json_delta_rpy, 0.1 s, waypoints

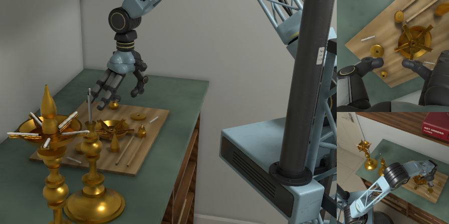R 694 292 114, -1 0 -100, -27 96 0, 44, tips 0 -35 158, 30 122 159, 0 33 160, -30 124 157. Base. Camera -689 796 756, 81 -39 -43, -42 -91 3

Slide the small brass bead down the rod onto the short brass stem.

{"arm": {"position": {"x": 55.7, "y": -2.1, "z": -16.2}, "rotation": {"roll": 0.8, "pitch": -2.8, "yaw": -0.5}, "thumb": {"thumb_x": 0.0, "thumb_y": 0.1, "thumb_z": 0.1}, "index": {"index_x": 0.0, "index_y": 3.0, "index_z": -2.9}, "middle": {"middle_x": 0.0, "middle_y": -0.6, "middle_z": 0.0}, "ring": {"ring_x": 0.0, "ring_y": 0.0, "ring_z": 0.4}}, "base": {"forward": 0.2, "left": 0.0, "turn_left": 0.0}}
